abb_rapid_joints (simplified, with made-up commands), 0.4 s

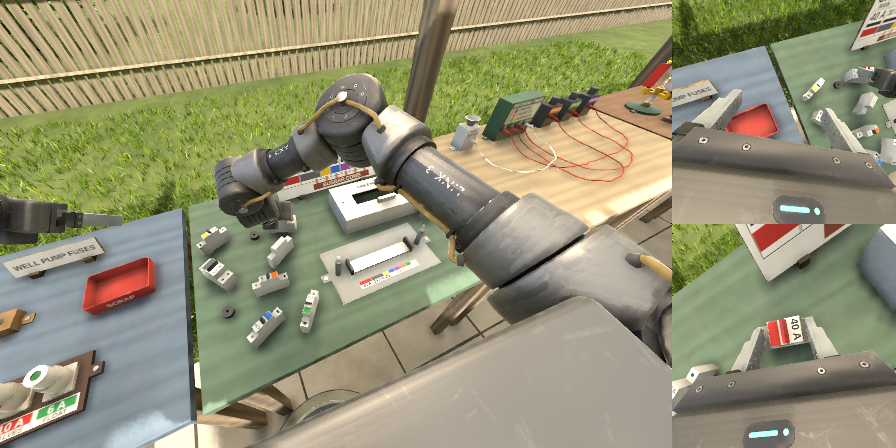R joints 98 -9 -122 79 -71 -24 19, 643 -39 931, 60 -20 -78, -32 -95 0, 56. L joints 85 59 -64 113 -75 -10 -67, 590 315 1105, 56 -31 -77, -47 -88 0, 110. Torso joints 760. Base. Head -20 49. Camera 124 -27 1453, 62 -23 -75, -35 -94 0
T_ROB_R: MoveAbsJ [97.5,-8.7,-122.3,78.7,-70.5,-23.8,18.7], v10, fine, tool0;
T_ROB_R: g_MoveTo 56.4;
T_ROB_L: MoveAbsJ [85.1,58.8,-63.8,113.1,-74.8,-10.4,-67.0], v10, fine, tool0;
T_ROB_L: g_MoveTo 110.0;
Set_torso [759.9];
Set_base [0.0,0.0,0.0];
Set_head [-20.2,48.9];

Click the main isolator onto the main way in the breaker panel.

T_ROB_R: MoveAbsJ [96.4,-8.8,-122.9,77.3,-69.4,-24.3,17.6], v30, fine, tool0;
T_ROB_L: MoveAbsJ [85.1,58.7,-63.8,113.0,-74.7,-10.4,-67.1], v10, fine, tool0;
